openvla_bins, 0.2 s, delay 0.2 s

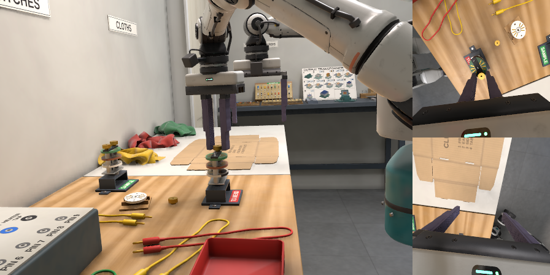R 152 -56 1133, 6 98 17, 98 -3 -18, 128. L 28 16 920, 6 98 17, -88 -2 47, 27. Base. Camera 294, -6 -98 -17

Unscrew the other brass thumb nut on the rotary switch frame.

128 128 128 128 128 128 255 128 128 128 133 217 143 55 128 128 128
